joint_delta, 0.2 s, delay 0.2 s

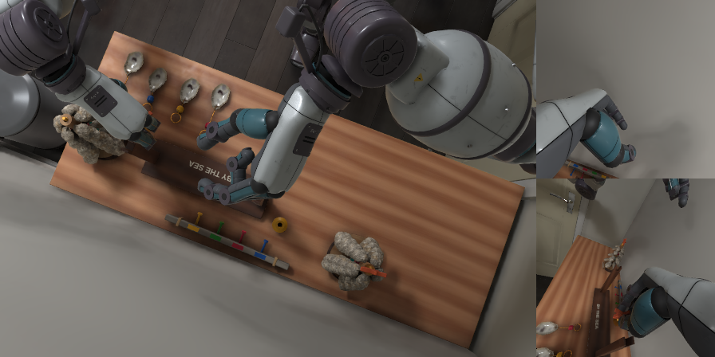R joints 59 53 -28 106 87 -82 -27, 658 -270 317, 0 3 -100, 44 90 3, 2, tips 21 46 153, 34 68 155, 9 69 154. L joints 85 28 -51 121 35 -86 114, 695 -87 549, 33 -74 -59, -92 -40 -1, 20, tips 22 -30 154, 23 -87 155, 9 -54 93. Torso joints 525. Base. Camera 730 10 1166, -7 -3 -100, -36 93 0

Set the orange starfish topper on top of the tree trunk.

R507527527387560459343498t503522492i497489496m499489495 L500500500500500500500499t500500500i500501500m500500500 B500500500
